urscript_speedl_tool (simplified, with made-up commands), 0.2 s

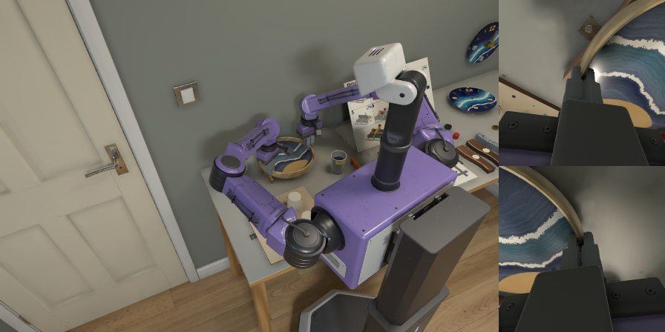R 161 973 1131, 0 100 0, 90 0 44, 7. L -10 974 997, 0 100 0, 64 0 77, 5. Base. Camera 1842, -7 69 73, 100 10 0

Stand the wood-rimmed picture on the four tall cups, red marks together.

right: speedl(in_tool([0.000, 0.000, -0.109, 0.00, 0.00, 0.00]), a=5)
right: rq_move(255)
left: speedl(in_tool([-0.001, 0.000, -0.114, 0.00, 0.00, 0.00]), a=5)
left: rq_move(254)
set_base([0.000, 0.000, 0.00])
